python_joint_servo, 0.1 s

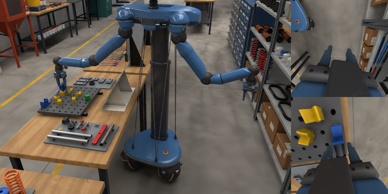R joints 71 43 52 0 -95 -85, 276 -777 84, 1 0 -100, 25 -97 1, 49. L joints 95 32 83 0 -114 85, 37 745 148, 0 1 -100, 0 100 1, 47. Torso joints 694. Base. Camera 1751 736 1028, -79 -37 -48, -42 91 -2
right.servo_j([1.236, 0.749, 0.907, 0.004, -1.650, -1.487])
right.gripper.move(0.049)
left.servo_j([1.651, 0.562, 1.444, -0.002, -1.992, 1.487])
left.gripper.move(0.047)
torso.move(0.694)
base.move(0.000, 0.000, 0.000)

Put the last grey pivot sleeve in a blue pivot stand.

right.servo_j([1.237, 0.746, 0.939, 0.004, -1.680, -1.488])
